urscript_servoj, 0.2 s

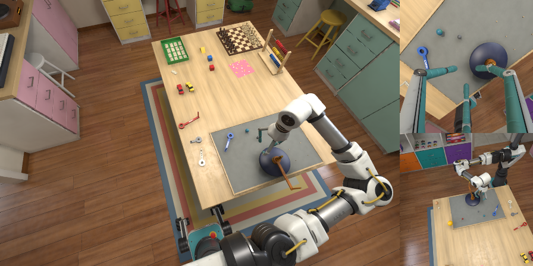R joints 117 87 -82 109 -83 109 5, 433 -425 152, -3 0 -100, -95 -32 3, 54, tips 0 -33 199, 29 17 199, -29 17 199. Torso joints 155. Base. Camera 261 -29 926, 40 -12 -91, -31 -95 -1
servoj([2.0334, 1.5160, -1.4365, 1.9111, -1.4462, 1.9059, 0.0945])
rq_move(177)
set_thumb([0.000, -0.033, 0.199])
set_index([0.029, 0.017, 0.199])
set_middle([-0.029, 0.017, 0.199])
set_torso([0.155])
set_base([0.000, 0.000, 0.0000])

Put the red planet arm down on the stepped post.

servoj([2.0591, 1.3377, -1.4938, 1.8621, -1.4335, 1.8549, 0.0056])
rq_move(176)
set_middle([-0.028, 0.017, 0.199])
set_base([0.000, 0.000, 0.0003])
